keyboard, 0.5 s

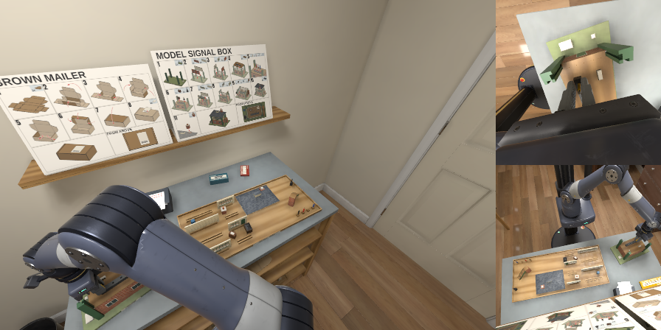R -456 648 215, 0 100 0, -65 0 76, 14. Base. Camera 755, 0 62 79, 100 0 0

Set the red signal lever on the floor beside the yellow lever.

> r36
